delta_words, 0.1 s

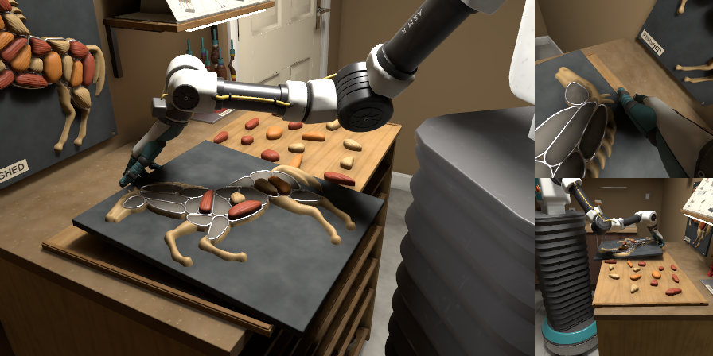R -210 432 765, 21 97 -14, -96 23 16, 0, tips 64 96 79, 23 79 105, 5 84 111, -13 79 106, -32 69 91. Base. Camera 471, -1 47 88, 100 1 0

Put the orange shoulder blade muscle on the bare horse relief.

R left 2 up 7 tipleft 1t500500500i500495496m500500501l500500500 B500500500
